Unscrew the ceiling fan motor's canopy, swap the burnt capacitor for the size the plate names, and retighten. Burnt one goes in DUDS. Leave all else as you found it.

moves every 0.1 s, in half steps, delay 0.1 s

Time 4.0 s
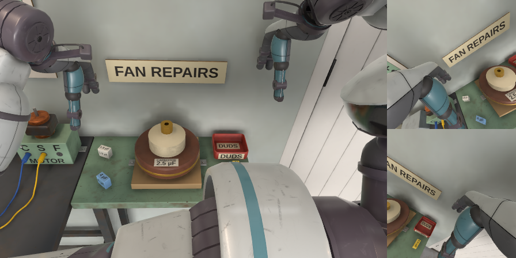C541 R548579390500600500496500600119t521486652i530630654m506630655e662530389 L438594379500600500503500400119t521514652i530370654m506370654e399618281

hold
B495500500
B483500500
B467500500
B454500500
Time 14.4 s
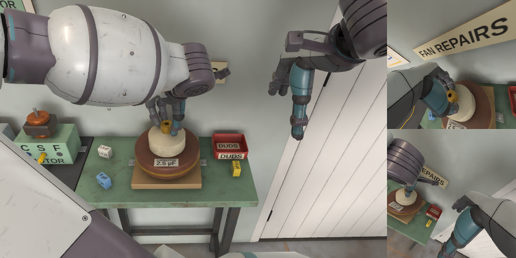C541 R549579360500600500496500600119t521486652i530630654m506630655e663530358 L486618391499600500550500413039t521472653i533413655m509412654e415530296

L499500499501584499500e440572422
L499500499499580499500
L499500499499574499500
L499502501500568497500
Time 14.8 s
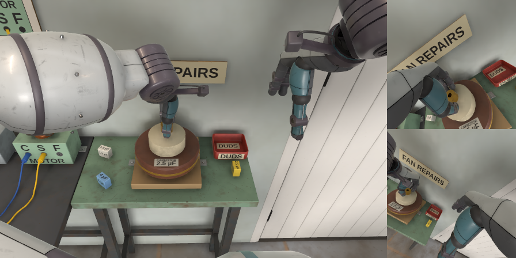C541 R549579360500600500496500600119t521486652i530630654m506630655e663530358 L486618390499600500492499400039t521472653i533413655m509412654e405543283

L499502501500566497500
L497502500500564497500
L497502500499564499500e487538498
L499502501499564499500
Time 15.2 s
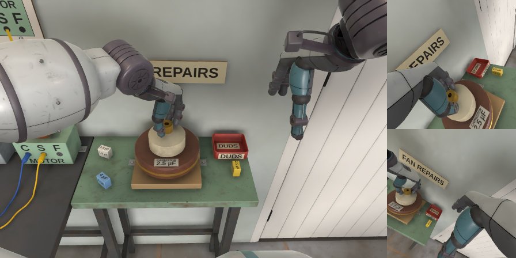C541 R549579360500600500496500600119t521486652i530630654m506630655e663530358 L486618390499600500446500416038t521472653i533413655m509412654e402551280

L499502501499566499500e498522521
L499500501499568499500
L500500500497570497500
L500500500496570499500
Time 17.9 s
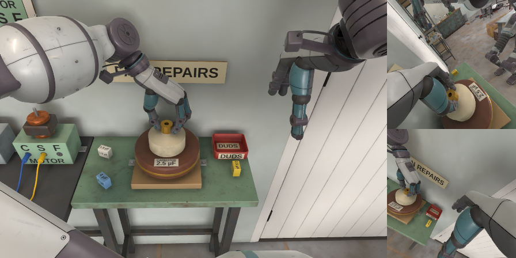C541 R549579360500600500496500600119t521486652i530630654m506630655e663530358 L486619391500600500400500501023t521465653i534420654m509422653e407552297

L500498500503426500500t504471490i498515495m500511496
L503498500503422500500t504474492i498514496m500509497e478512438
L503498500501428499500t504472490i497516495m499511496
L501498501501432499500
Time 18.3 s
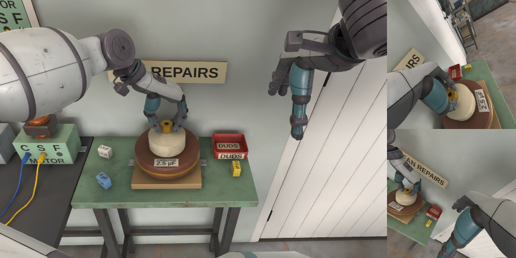C541 R549579359500600500496500600119t521486652i530630654m506630655e663530358 L486619391500600500410499456022t520464653i534421654m509422653e403554287

L501498501501434501500t505474492i497514496m499509497
L501498501501436501500m500508497
L501498501503436500500t504475492e503480486
L501498501503436500500t504476493i499513496m500507497
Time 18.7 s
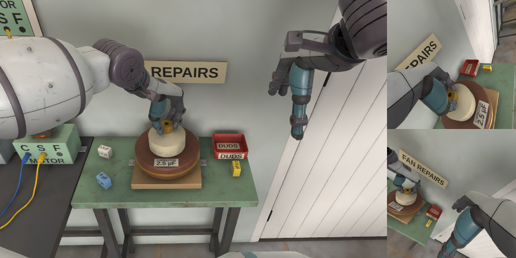C541 R549579360500600500496500600119t521486652i530630654m506630655e663530358 L486619391500600499448500415023t521465653i533421655m508423653e402550280

L501498501501434501500t504477493i499512496e508480511
L503498503500432503500t504478494m500506498e505500528
L503498503501430501500t505479494i498511497e508504540
L501498501501426501500e522476551
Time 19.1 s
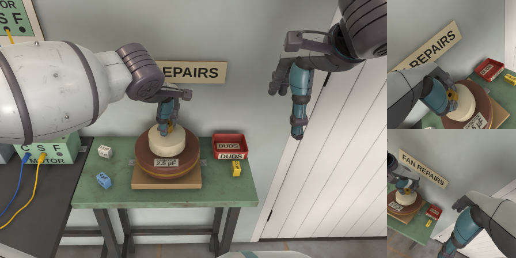C541 R549579360500600500497500600119t521486652i530630654m506630655e663530358 L486619391500600500495500400023t519465653i534421654m508422653e403549284

L501498501500420503500
L503498503500412503500
L503496503500406503500
L503496503499400501500e584424600
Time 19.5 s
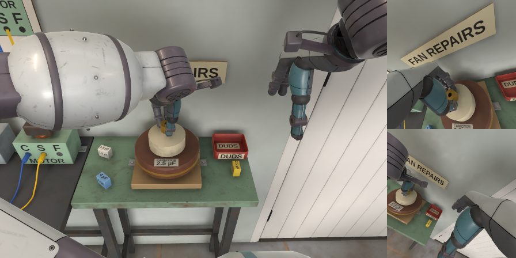C541 R549579360501600500497500600119t521486652i530630654m506630655e663530358 L486619390501600500555500416023t520465653i534421655m508422654e414535299

L503496503499396501500t505480495
L503494503499394504500
L503494503497394503500
L503494503497410503500e563480567
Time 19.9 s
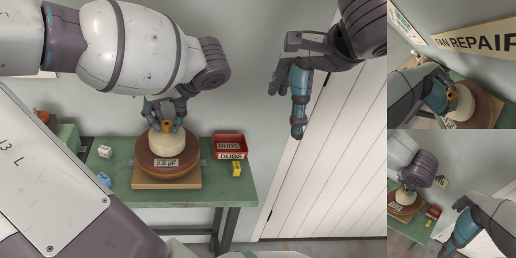C541 R549579360501600500497500600119t521486652i530630654m506630655e663530358 L486619390501600501595499469023t520465653i534421655m508422654e427526314

L503494503497452503500t506482495i498510497m500506498
L503494503497486503500
L501494501499498501500t506484496m500505498
Li498510497
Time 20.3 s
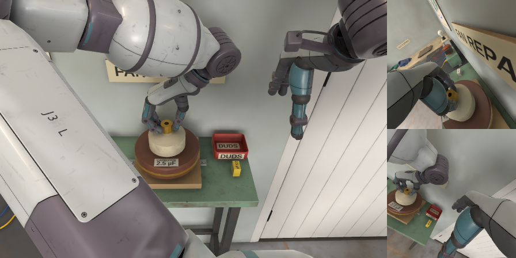C541 R549579360500600500496500600119t521486652i530630654m506630655e663530358 L486619390500600500599500511023t520465653i534420655m509422654e436523323

L501494504t503490498i499506499m500503499
L501496504500504500500t500498500i500501500m500501500
L500498503500508500500t500501500i500500499m500499500
L499498504500508500500i500500499
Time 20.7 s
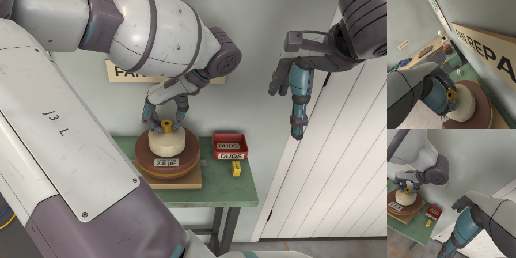C541 R549579360500600500496500600119t521486652i530630654m506630655e663530358 L486618391500600501600500509025t520466654i534419655m508421654e435523322

L501500504497510500500i500499500m500499500
L501500501497522500500t500500499m500499500
L501500501500544500500t500504499i500496500m500496499
L500500500500576500500t501507500i500494500m501493500e447522449
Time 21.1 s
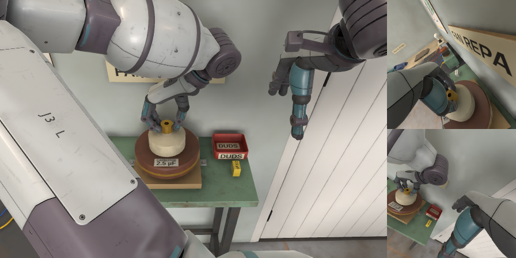C541 R550579360500600500496500600119t521486652i530630654m506630655e663530358 L486618391500600500600500495028t520467653i534418655m508419654e433523319

L499500499500598500500t501505501m501493500
L497500497500604500500t501501501
L499500499500604500500m500499500
L499502499499598499500m500501500e416582406
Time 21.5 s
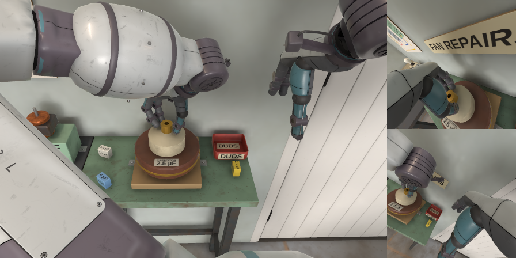C541 R549579360500600500496500600119t521486652i530630654m506630655e663530358 L486618391500600500572500431040t521472654i534412655m509411654e416533302

L499502499499594499500
L497502500501588499500m500501500
L497502500501580499500
L497500500500576497500
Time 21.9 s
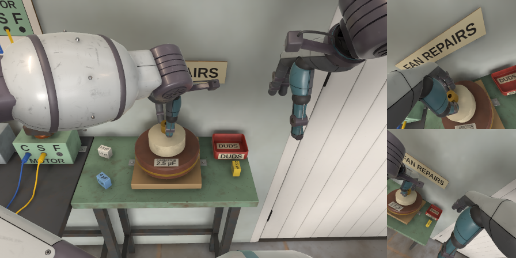C541 R549579360500600500496500600119t521486652i530630654m506630655e663530358 L486618391499600500512500401039t521471654i534412655m509412654e404549286

L499500499500572497500
L499502499499568499500
L497502500499566499500
L499502501499566499500
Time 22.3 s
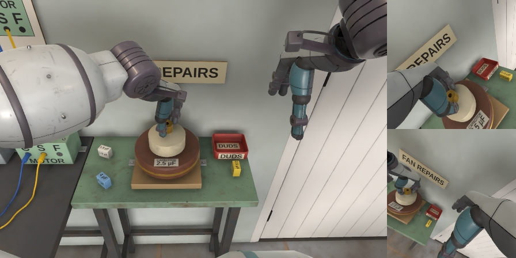C541 R549579360500600500496500600119t521486652i530630654m506630655e663530358 L486618391499600500466500406039t521471654i534412655m509413654e401555281

L499502501497566497500
L499502501497566497500
L499502501499568499500
L500502500497572500500
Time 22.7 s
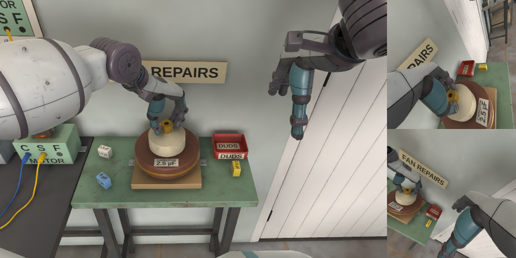C541 R549579360500600500496500600119t521486652i530630654m506630655e663530358 L486618391499600501421500439039t521471654i534412655m509413654e401557284

L500500500497574500500
L501500501497582500500i500501499
L501500501497590500500e532490581
L501500501496564499500
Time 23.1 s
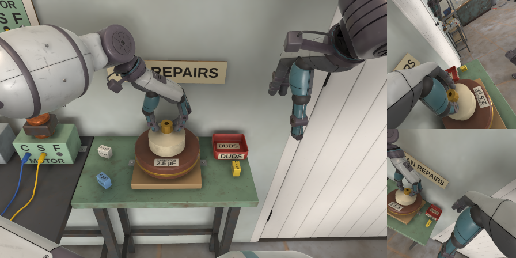C541 R549579360500600500496500600119t521486652i530630654m506630655e663530358 L486618391499600502400499493038t521471654i534413654m509413654e406554298

L501502501496526499500
L501498499
hold
hold
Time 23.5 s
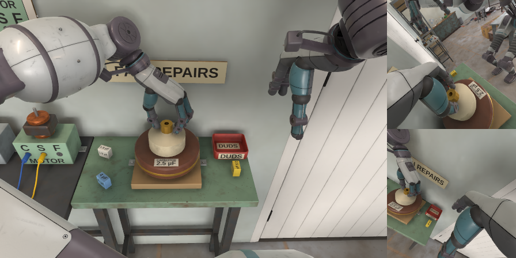C541 R549579360500600500496500600119t521486652i530630654m506630655e663530358 L486618391500600500401500513038t521471654i534413654m509413654e408554302

hold
Lt500496499i500501500m500502500
L500502500500498500500t500493499i500505500m500506500
L499500499500496500500i500508500m500505500
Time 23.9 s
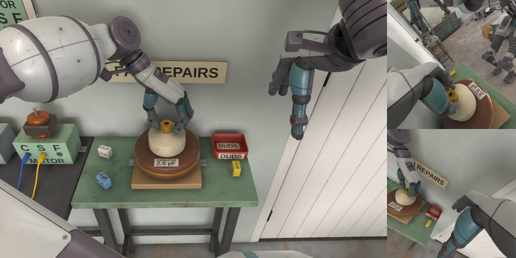C541 R549579360500600500496500600119t521486652i530630654m506630655e663530358 L486618391500600500401500513037t521471654i534413654m509413654e408554302

L499500499500496500500t500496500i500503500m500505500
L500500500500496500500t501502500m500505500
L501500501500494500500t501496499i499502499m500502499
L501500501500482500500t502485496i499508498m500505497
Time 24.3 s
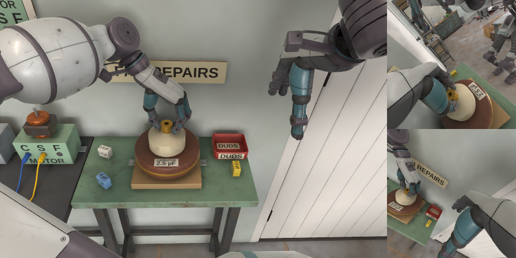C541 R549579360500600500496500600119t521486652i530630654m506630655e663530358 L486618391500600500400500510028t521467653i534418654m509420654e407554301

L500500500500466500500t502483495i499508498m500505497
L499498499501444501500t501488497i499505499m500502499
L500498500503424500500t503486497i498507499m499503499
L501498499503420500500t503484496i498509498m499505499
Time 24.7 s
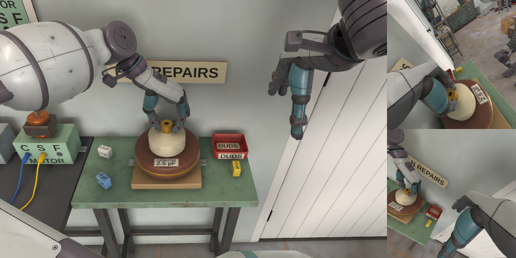C541 R549579360500600500496500600119t521486652i530630654m506630655e663530358 L486619391499600499401499484023t520464652i534419654m509422653e405555295

L501498499501426499500t504480494i498510497m499506498
L501498501501432499500t504478493i499512496m500508497
L501498501503432500500t505473491i498513496m500509496
L503498500501434501500e496494479
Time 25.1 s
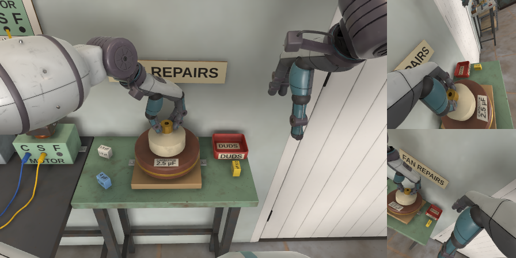C541 R549579360500600500496500600119t521486652i530630654m506630655e663530358 L486619391500600499425500434022t520464652i534420654m508423653e401556283

L503498500501434501500
L503498503501434501500t506473491
L503498503501432501500e510474513
L503498503501430501500e514472526
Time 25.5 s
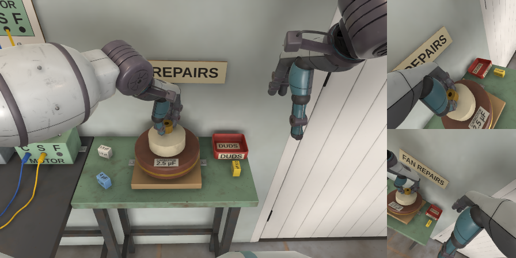C541 R549579359500600500496500600119t521486652i530630654m506630655e663530358 L486619391501600499472499404022t519464652i533420654m509423653e402552281

L503498503501428501500
L503498503503422503500
L503496503501416504500
L503496506500410503500e566416587
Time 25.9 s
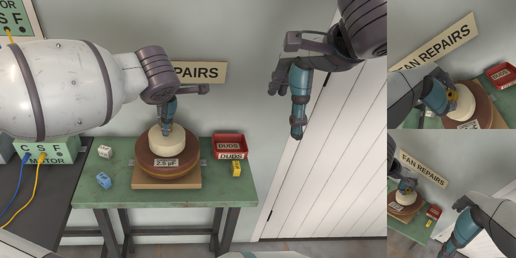C541 R549579359501600500496500600119t521486652i530630654m506630655e663530358 L486619390501600500521500402022t519464652i533420654m509423653e406545287

L503496506500404503500
L503494506500400503500
L503494506500396503500t508473491
L503492506497394503500
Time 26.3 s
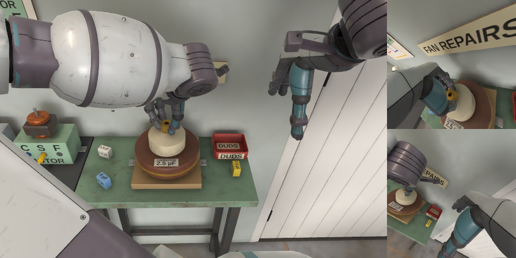C541 R549579359501600500497500600119t521486652i530630654m506630655e663530358 L486619390502600501579499439022t518464652i533420654m508423653e421528306

L501492507497394503500
L501492507499422504500e557486559
L503492506499464504500
L500492506t506474491
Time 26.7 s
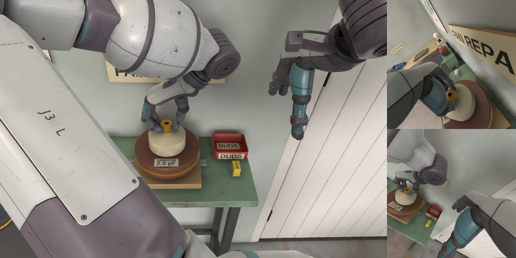C541 R550579360500600500497500600119t521486652i530630654m506630655e663530358 L486619390500600501600500506022t518464652i533420654m508422653e436521321

hold
Lt506475492
L500494506500502500500t503488497i499506498m500504498
L500494506500506500500t501500500i500501500m500501500
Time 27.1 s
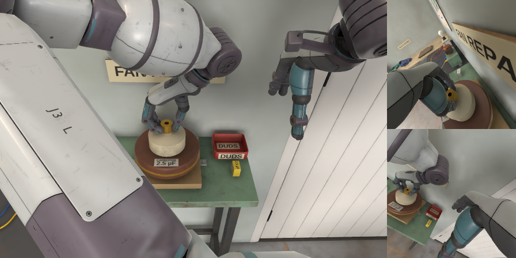C541 R549579360500600500497500600119t521486652i530630654m506630655e663530358 L486619390500600500599500511022t518464652i533420654m508422653e437521322

L500496506500508500500t500501500i500499500m500499500
L500496506500506500500
L501496504499514501500t501500500i500499500m500499500
L501498501497528500500t501501500i500498500m500499500
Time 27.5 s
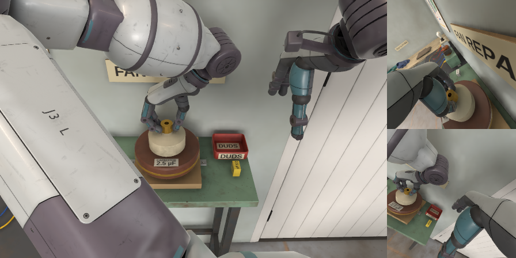C541 R549579360500600500496500600119t521486652i530630654m506630655e663530358 L486618391500600501600500507026t517466652i533419654m508420653e436521322

L500500500499554499500t502505500i500495500m500495500
L499500501500584500500t503505500m501494500
L500500500500600500500m501494500e422540423
L500500497500606500500t502501501m501497501
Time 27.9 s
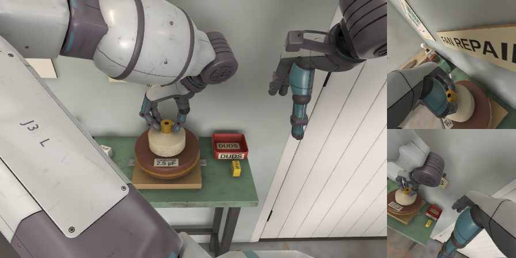C541 R550579360500600500496500600119t521486652i530630654m506630655e663530358 L486618391500600500591500459036t520471653i533414654m509414654e425525310

L497500497500602500500
L497500497500596500500
L499502499500592497500m500501500
L497502500500586497500
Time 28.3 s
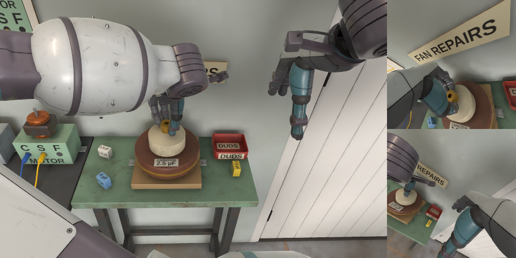C541 R549579360500600500496500600119t521486652i530630654m506630655e663530358 L486618391499600499539500408038t521471653i533414654m509412654e409540291

L497502500501580499500
L499502501501576499500
L499500501499570499500
L497500500499566499500
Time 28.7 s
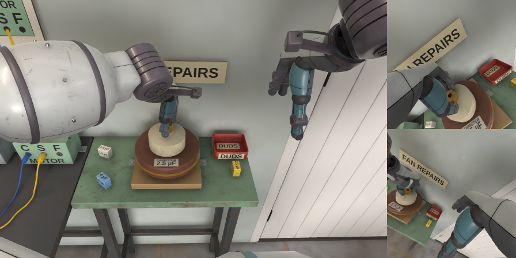C541 R549579360500600500496500600119t521486652i530630654m506630655e663530358 L486618391499600500480500402038t521471654i533414654m509413654e402552281

L500500500499566499500
L500502500499566499500
L499500501499566499500
L499502501497568497500
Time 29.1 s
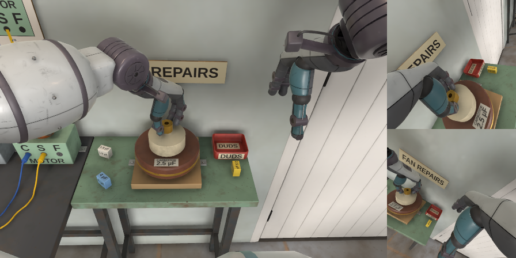C541 R549579360500600500496500600119t521486652i530630654m506630655e663530358 L486618391499600501441500419038t521471654i533414654m509413654e401555281

L500502500497570497500
L500502500497572500500
L500500500497576500500
L501500501497586500500
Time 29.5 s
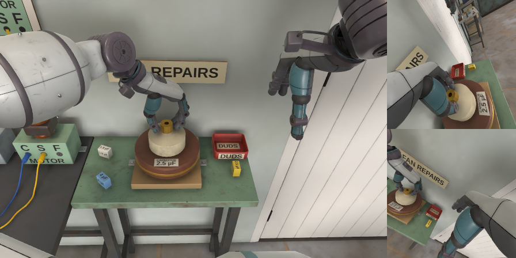C541 R549579360500600500496500600119t521486652i530630654m506630655e663530358 L486618391499600501409500459038t521471654i533414654m509413654e403555288

L501500501497586500500
L503500503496554499500
hold
hold
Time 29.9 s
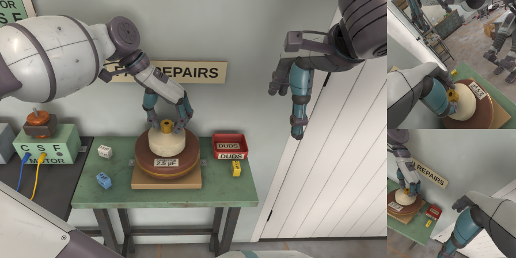C541 R550580360500600500497500600119t521486652i530630654m506630655e663530358 L486618392500600500401500513038t521471654i533414654m509413654e409552302

L500498497500500500500
hold
Lt501497500m500502500
L500502500500498500500t501494500i500504500m500505500
